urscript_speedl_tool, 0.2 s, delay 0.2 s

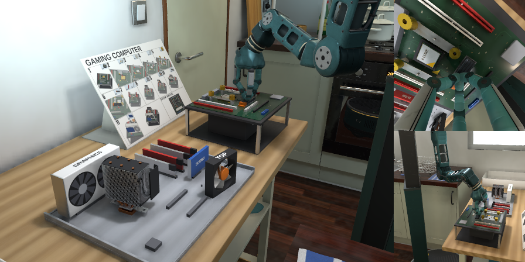R 164 354 1078, -1 100 0, 88 0 -48, 0, tips 0 -5 152, 5 3 152, -5 3 152. Base. Camera 488, 0 41 91, 100 0 0

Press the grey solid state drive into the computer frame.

speedl(in_tool([-0.071, -0.025, -0.115, 0.00, 0.00, -0.09]), a=5)
rq_move(217)
set_thumb([0.000, -0.095, 0.064])
set_index([0.094, 0.058, 0.108])
set_middle([-0.096, 0.058, 0.107])
set_base([0.000, 0.000, 0.00])
